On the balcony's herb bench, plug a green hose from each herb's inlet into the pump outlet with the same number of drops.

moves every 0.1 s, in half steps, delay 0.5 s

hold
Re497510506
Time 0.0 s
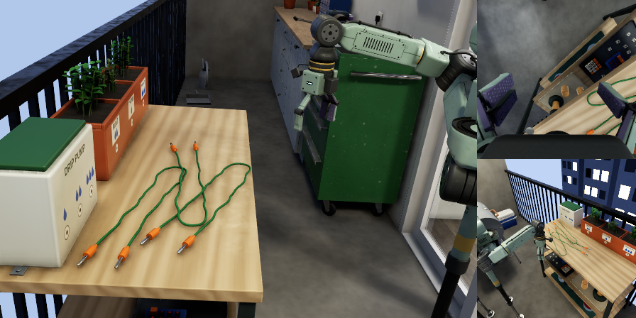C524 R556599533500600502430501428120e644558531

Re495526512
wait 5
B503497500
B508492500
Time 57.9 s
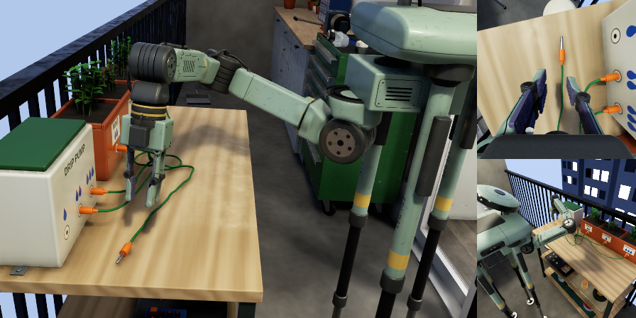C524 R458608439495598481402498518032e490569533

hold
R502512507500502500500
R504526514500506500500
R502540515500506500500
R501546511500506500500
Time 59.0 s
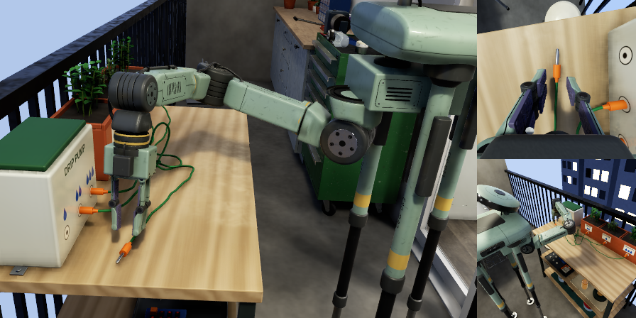C524 R454620434497598479401500516032e487576530

hold
hold
hold
hold
hold
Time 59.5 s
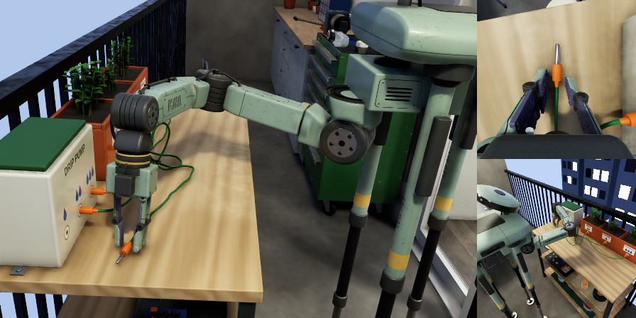C524 R454629435497598479401500516025e487580532

hold
hold
R497488500499504501500
R496474499499512501500
R498464496497530500500
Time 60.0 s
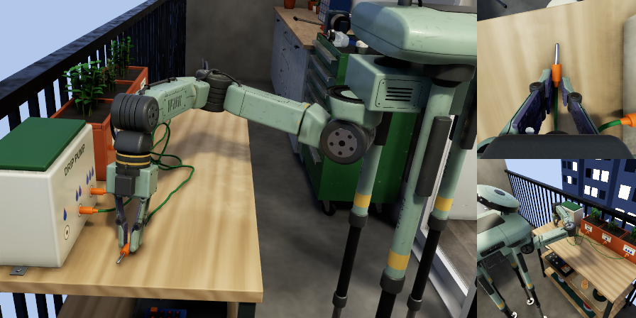C524 R454629435497598479401500516014e487580532

R500466494494546500500e507470504
R500470494491558498500e510468509
R500470497490562496500
R500470494488564495500
R500472492488562492500
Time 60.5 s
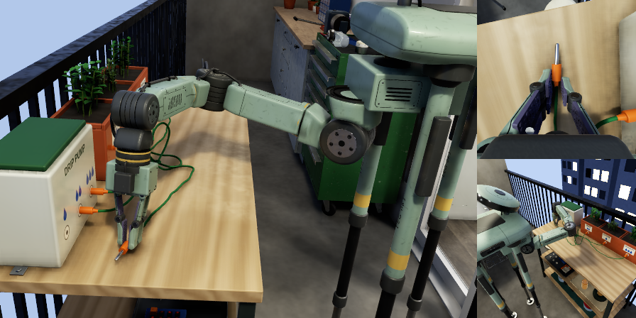C524 R454627435496598479402500520013e487579532

R497476489487562491500e505476497
R495478485487564491500e505474494
R489488482485562489500e502482491
R485502481484560488500e498494490
R481512485484558488500e497498492
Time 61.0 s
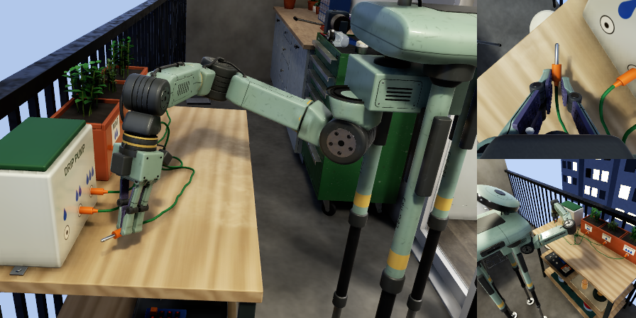C524 R454618434486596476423505564013e489572533

R482516490485550489500
R481516494490536493500
R481518497494520495500
R489510498497508497500
R496504499
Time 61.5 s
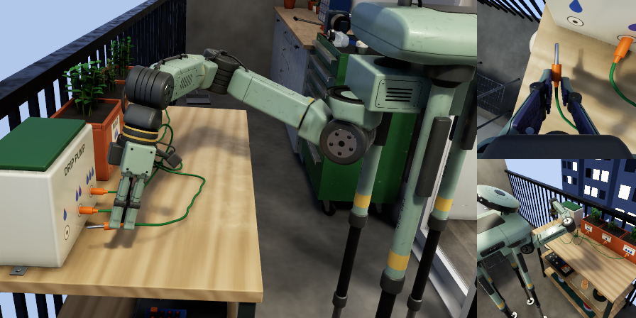C524 R452615430481595473470520593013e490568532

hold
hold
R489500501
R476500500500502500500
R470500500
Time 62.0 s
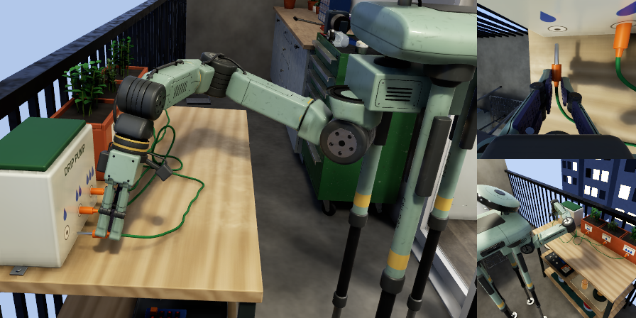C524 R447618428480594471498529596013e489569531

R473500500
R475500501
R473500503500502503500
R473500503e500494494
R472500502500502506500
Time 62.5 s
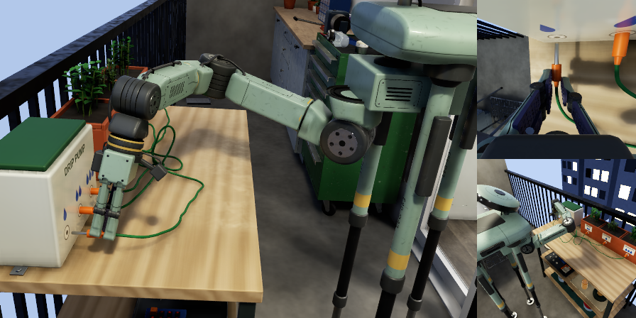C524 R444618428480594471498529596013e489570530

R472502504500504506500
R471502506
R466502505500504506500
R461502505
R462502506500504508500
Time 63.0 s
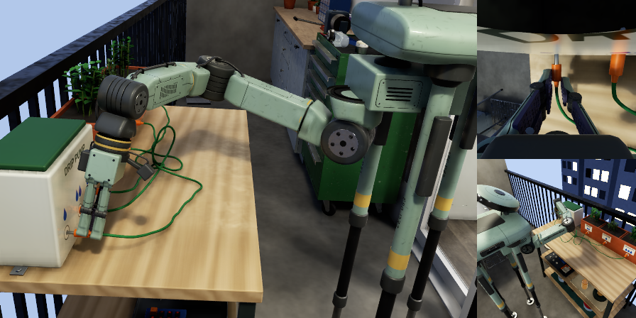C524 R439618428479594471498529596013e488571528

R462502506
R468502506
hold
hold
R480502504500502506500
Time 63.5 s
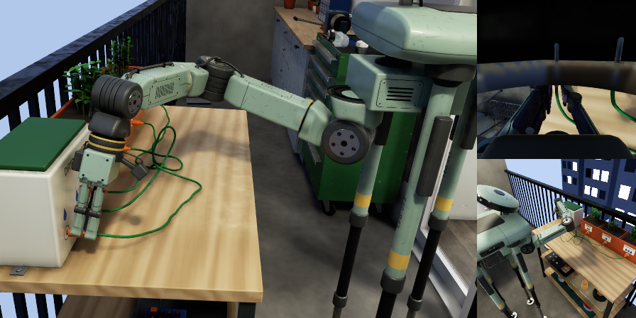C524 R436618428479594472499528596013e487571526

R493500502500502503500
R500500500500500503500
R503500500500500500500
R503500500
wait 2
R503500500500500500519
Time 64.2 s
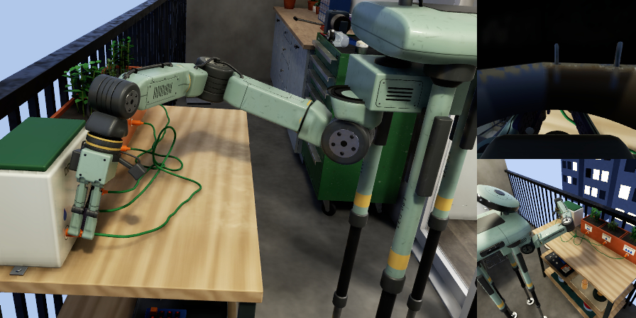C524 R435618428479594472498528596013e487571526

hold
hold
hold
hold
hold
R503492500
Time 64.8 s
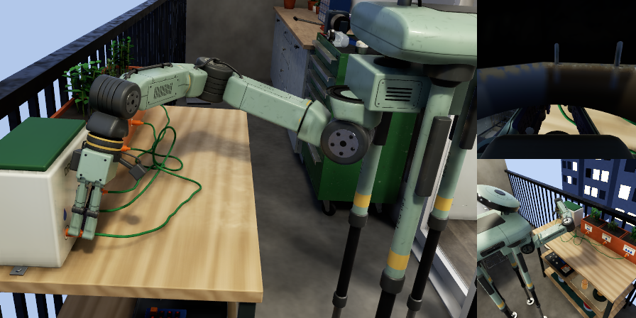C524 R436618428479594472498528596016e487572526

R510478501
R527458500502502504537e512464505
R545438500505506515500e520446510
R564424498507506519500e518458510
R576420499505504515500e515470508
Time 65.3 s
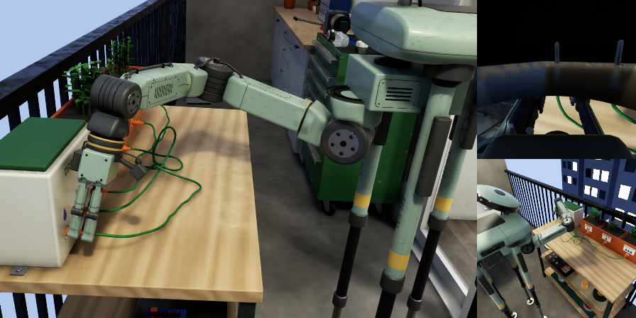C524 R436618428479594472498528596032e487572526

R581426500503504508500e506488503
R582432501e506486500
R571448499501502501500e503488494
R550466499e495502490
R528484498e489516488
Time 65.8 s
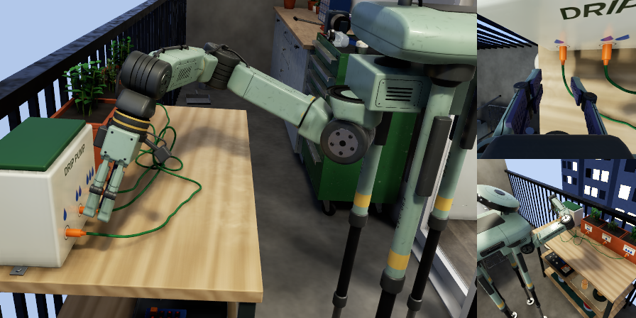C524 R447604428469592476499525597050e490563528

hold
hold
hold
hold
hold
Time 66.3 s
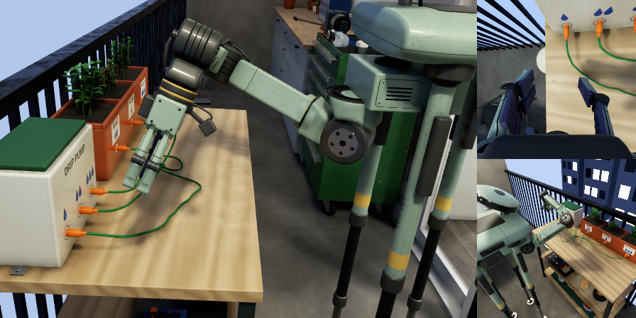C524 R463590428465591477500524597069e491560528

hold
hold
hold
hold
hold
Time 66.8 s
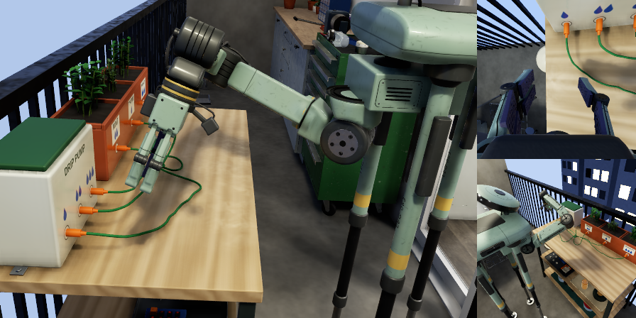C524 R464590428466591478500524597069e490562527

hold
hold
hold
hold
hold
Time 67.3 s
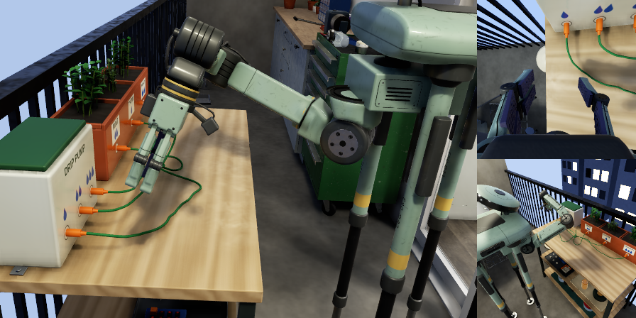C524 R464590428466591478500524597069e490562527

done
